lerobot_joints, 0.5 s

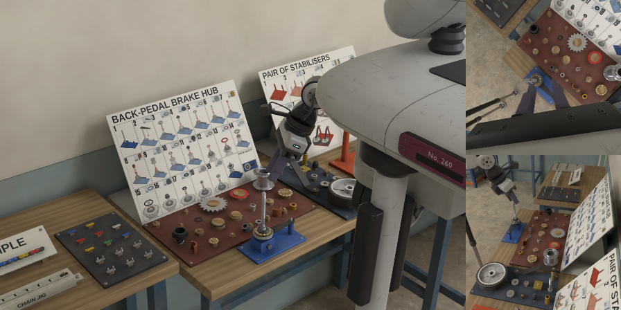R joints 85 107 -87 131 -67 58 -18, 628 -29 191, 21 37 -91, 87 -49 0, 31. Torso joints 658. Camera -442 791 948, 74 -49 -47, -55 -84 1
{"j1.pos": 85.0, "j2.pos": 106.7, "j3.pos": -86.5, "j4.pos": 130.6, "j5.pos": -67.4, "j6.pos": 58.0, "j7.pos": -18.1, "grip.pos": 28, "t1.pos": 658.0}

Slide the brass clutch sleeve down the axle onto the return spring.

{"j1.pos": 84.3, "j2.pos": 98.5, "j3.pos": -97.6, "j4.pos": 118.7, "j5.pos": -73.0, "j6.pos": 57.6, "j7.pos": -31.9, "grip.pos": 28, "t1.pos": 658.0}
